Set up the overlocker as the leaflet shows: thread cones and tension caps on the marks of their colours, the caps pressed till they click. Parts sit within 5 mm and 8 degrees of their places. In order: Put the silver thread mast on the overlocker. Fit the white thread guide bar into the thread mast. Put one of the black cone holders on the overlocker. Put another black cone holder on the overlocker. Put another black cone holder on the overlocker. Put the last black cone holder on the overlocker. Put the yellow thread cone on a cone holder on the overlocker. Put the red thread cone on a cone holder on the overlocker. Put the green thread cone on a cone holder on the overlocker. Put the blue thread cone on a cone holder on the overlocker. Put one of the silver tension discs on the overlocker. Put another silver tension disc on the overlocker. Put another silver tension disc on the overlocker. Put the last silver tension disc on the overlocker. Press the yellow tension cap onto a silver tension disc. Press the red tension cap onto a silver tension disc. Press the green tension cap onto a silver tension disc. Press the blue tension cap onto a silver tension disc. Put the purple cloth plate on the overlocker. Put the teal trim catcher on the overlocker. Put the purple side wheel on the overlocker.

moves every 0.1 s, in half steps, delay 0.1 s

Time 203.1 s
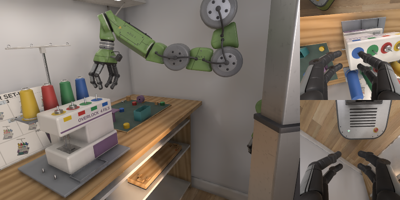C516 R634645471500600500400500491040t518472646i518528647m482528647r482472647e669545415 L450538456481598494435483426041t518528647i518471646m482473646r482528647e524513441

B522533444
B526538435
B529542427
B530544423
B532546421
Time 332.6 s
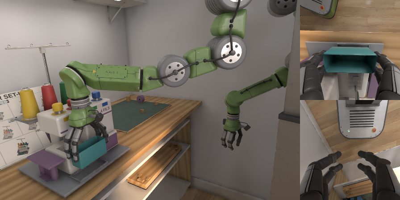C516 R602636484500600500420500440040t518472646i518528647m482528647r482472647e659528458 L441583401501600501445501416115t518566648i518435647m482435647r482565647e517520405

L495504497499500502500
L502502499
hold
L502500499
hold
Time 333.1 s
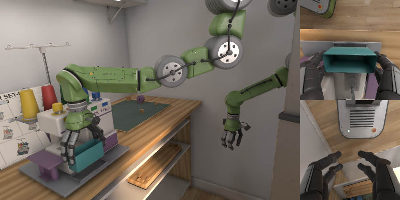C516 R602636484500600500420500440040t518472646i518528647m482528647r482472647e659528458 L440584400500600500445500416115t518566648i518435647m482435647r482565647e517521405

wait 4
L504496501
hold
hold
L502498501
hold
hold
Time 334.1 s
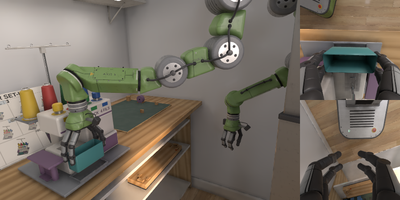C516 R602636484500600500420500440040t518472646i518528647m482528647r482472647e659528458 L440584401500600500445500416115t518566648i518435647m482435647r482565647e517521405

Re504508499 L506504498500500506500e500498500
L510510497501500510500
L512514497501500512500
L508514498503500512500
L504516499502500508500
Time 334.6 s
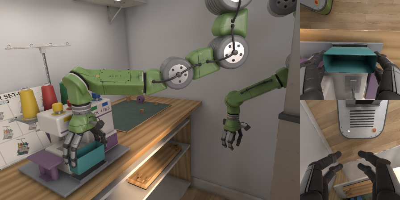C516 R602636484500600500420500440040t518472646i518528647m482528647r482472647e659529458 L441587400493600502445497416115t518566648i518435647m482435647r482565647e522523404

L504514499
L506512498
L508508500
L509502502
L507498502499500498500
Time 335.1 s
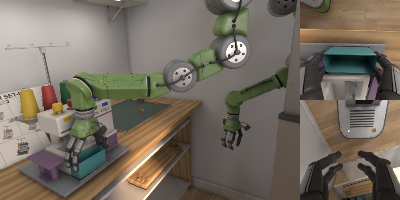C516 R602636484500600500420500440040t518472646i518528647m482528647r482472647e659529458 L442591400492600502445497416115t518566648i518435647m482435647r482565647e524525404

L505498503
L502500501499500496500
L502500501498500494500
L502500501
L502502501501500496500
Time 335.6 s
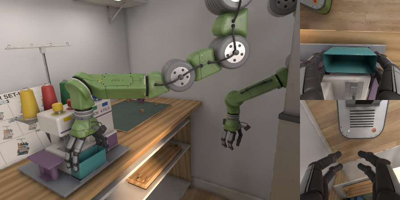C516 R602636484500600500420500440040t518472646i518528647m482528647r482472647e659529458 L442591400494600500446497416115t518566648i518435647m482435647r482565647e522524405

L502502501500500494500
Le485508500
L502502501498500494500
L501504502
L501506502501500496500
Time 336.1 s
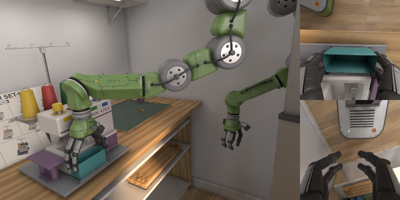C516 R602636484500600500420500440040t518472646i518528647m482528647r482472647e659529458 L441592400498600500445499416115t518566648i518435647m482435647r482565647e519523405

L500504500
hold
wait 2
L502498501t500492502i500515503m500515503r500485503
Lt500499500i500500501m500500501r500500501
Lt500501500i500499500m500499500r500501500
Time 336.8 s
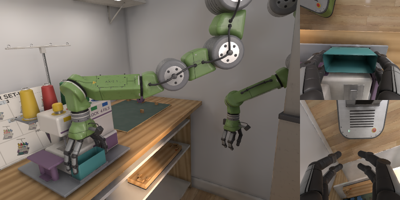C516 R602636484500600500420500440040t518472646i518528647m482528647r482472647e659529458 L441592400500600501445500416116t518566647i518435647m482435647r482566647e518523405

Lt500501500i500499500m500499500r500501500
Lt500502500i500499500m500499500r500501500
Lt500502500i500498500m500498500r500502500
Lt500506499i500494499m500493499r500507499
Lt500507499i500494499
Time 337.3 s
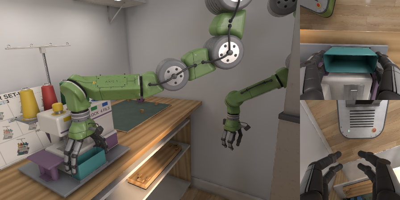C516 R602636484500600500420500440040t518472646i518528647m482528647r482472647e659529458 L441592400500600501445500416124t518571647i518431647m482431647r482569647e518523405

Lt500504499
Li500498500r500501500
Lt500499500i500499500m500499500
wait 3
L505484503
L512458505
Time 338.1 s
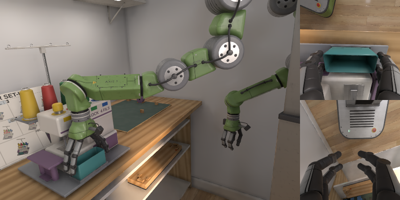C516 R602636484500600500420500440040t518472646i518528647m482528647r482472647e659529458 L441592400500600501446500416126t518575646i518425646m482425646r482575646e518523405

L533446520e531498508
L565456540499498498500e561510516
L587470558499488498500
L593474569499476498500
L590476574499466498500
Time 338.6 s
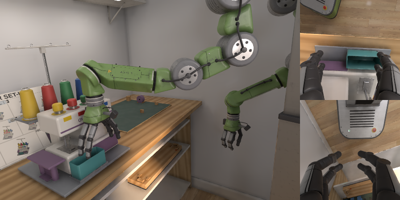C516 R602636485500600500420500440040t518472646i518528647m482528647r482472647e659528458 L454582409499600500450499413126t518575646i518425646m482425646r482575646e530524407

L587476577499462498500
L578478576499460498500
L564478571499460498500
L546482568501460498500
Re500498500 L531484566502460499500e509496510
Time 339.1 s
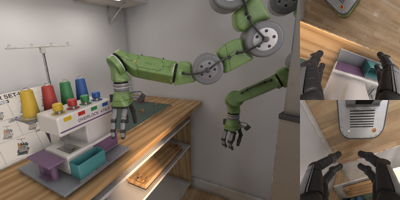C516 R603636485500600500420500440040t518472646i518528647m482528647r482472647e659529458 L474576430499600498486498401126t518575646i518425646m482425646r482575646e549520411

L518486562500460500500e497498511
Re504504499 L508488558499460498500e485500515
Re504504499 L497488555500460500500e476496519
L490492553500460500500e473492520
L481490551501460502500e467484524
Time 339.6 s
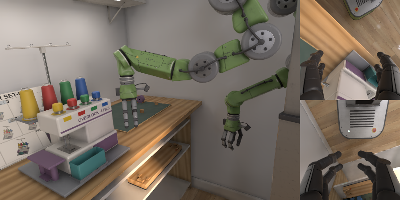C516 R602636485500600500420500440040t518472646i518528647m482528647r482472647e659529458 L475573445499600497522497402126t518575646i518425646m482425646r482575646e545520415

L477492550501460502500e463484525
L474492549501460502500e462486527
L474492547501460502500
L474492547501460502500
L474492547501460502500
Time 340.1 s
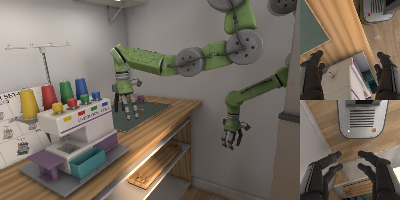C516 R602636485500600500420500440040t518472646i518528647m482528647r482472647e659528458 L469571457500600496552496415126t518575646i518425646m482425646r482575646e537516421

L472490548499460504500
L472490548499462504500
L474492547501462504500
L474492547501460502500
L474492547501460502500
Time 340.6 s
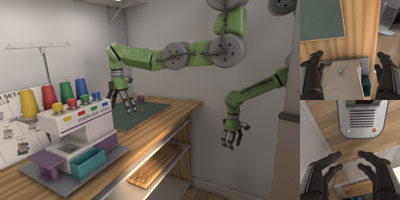C516 R602636485500600500420500440040t518472646i518528647m482528647r482472647e659528458 L461570470500600494581497441126t518575646i518425646m482425646r482575646e526510431

L472490548499460504500
L474492547499462504500
L474492547499462504500
L475510543501464504500
L481538537501470504500
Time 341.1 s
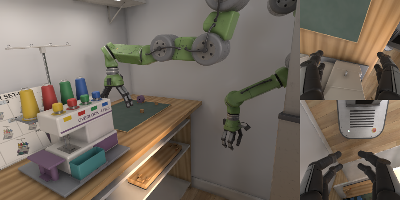C516 R602636485500600500420500440040t518472646i518528647m482528647r482472647e659528458 L454569483500600493596498473126t518575646i518425646m482425646r482575646e516503441

L488556524501480504500
L495556510
L500544500
L501526498
Re498498501 L503512497501500502500e503526497
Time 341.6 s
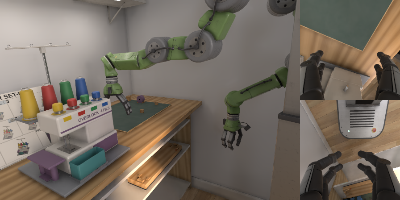C516 R602636485500600500420500440040t518472646i518528647m482528647r482472647e659528458 L452581486500600493598499482126t518575646i518425646m482425646r482575646e513505444

Le503522497
hold
L500496500
hold
hold
